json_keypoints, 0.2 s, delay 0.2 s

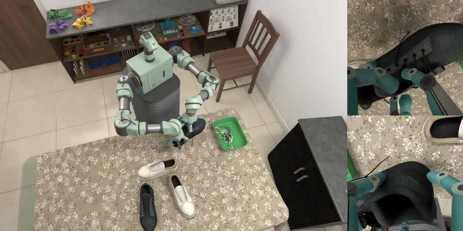R 517 -162 244, -5 19 -98, -83 -55 -7, 88, tips 0 -46 146, 42 25 147, -53 29 146. L 498 -65 283, -2 -9 -100, -1 100 -9, 9, tips 0 0 147, 16 -10 109, -17 -9 108. Base. Camera 994 -568 1564, -41 32 -85, 64 77 -1
{"right": {"points": [523.1, -185.1, 361.1, 562.0, -132.2, 247.2, 472.5, -191.3, 239.9], "thumb": [0.0, -45.9, 146.2], "index": [42.3, 24.5, 146.6], "middle": [-53.2, 28.9, 146.2]}, "left": {"points": [500.3, -53.8, 402.8, 497.6, -50.5, 281.9, 497.8, -79.7, 284.7], "thumb": [0.0, 0.1, 146.6], "index": [16.3, -9.9, 108.7], "middle": [-16.6, -9.1, 108.4]}, "base": [0.0, 0.0, 0.000]}

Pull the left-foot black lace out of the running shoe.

{"right": {"points": [522.9, -186.0, 361.8, 555.8, -136.3, 247.8, 478.4, -187.4, 241.1], "thumb": [-1.0, -22.0, 140.3], "index": [16.8, 11.1, 140.7], "middle": [-17.0, 5.0, 138.2]}, "left": {"points": [501.6, -28.6, 396.3, 498.8, -53.5, 278.0, 499.2, -81.7, 287.7], "thumb": [0.0, -1.0, 146.6], "index": [16.3, -9.8, 109.0], "middle": [-16.7, -9.1, 108.4]}, "base": [0.0, -0.1, 0.000]}
